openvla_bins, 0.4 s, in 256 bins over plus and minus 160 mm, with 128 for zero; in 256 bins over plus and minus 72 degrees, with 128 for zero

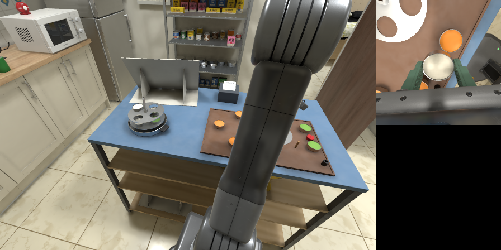R 332 46 723, 0 75 66, 22 64 -74, 52. Base. Camera 616, 0 -75 -66

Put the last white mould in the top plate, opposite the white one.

55 102 138 128 128 128 99 128 128 128
